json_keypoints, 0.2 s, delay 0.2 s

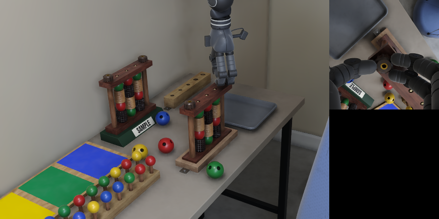R 611 -162 207, 1 0 -100, -82 58 -1, 20, tips 0 -24 158, 15 20 161, -15 18 161. Base. Camera -247 945 840, 63 -62 -46, -73 -68 -7
{"arm": {"points": [610.3, -162.5, 326.7, 627.9, -174.1, 206.9, 595.0, -150.8, 206.6], "thumb": [0.0, -23.6, 158.3], "index": [15.2, 19.9, 160.6], "middle": [-15.2, 18.4, 160.7]}, "base": [0.0, 0.0, 0.000]}

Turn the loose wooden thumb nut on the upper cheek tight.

{"arm": {"points": [610.9, -162.3, 325.9, 621.0, -171.1, 206.0, 602.4, -153.8, 205.9], "thumb": [0.0, -5.8, 147.8], "index": [15.2, 2.1, 151.2], "middle": [-15.2, 1.7, 151.2]}, "base": [0.1, 0.0, 0.000]}
